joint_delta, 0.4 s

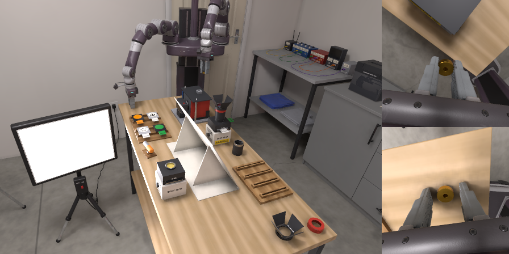R joints 33 79 0 67 0 34 -138, 478 -464 18, 0 0 -100, -97 -26 0, 46. L joints -25 18 38 79 -4 37 160, 466 5 237, 13 -2 -99, -75 -66 -9, 24. Torso joints 816. Base. Camera 2040 -299 810, -84 12 -53, 12 99 4

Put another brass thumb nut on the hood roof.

R500499500500500501497454 L500500500500500500500476 B500500500
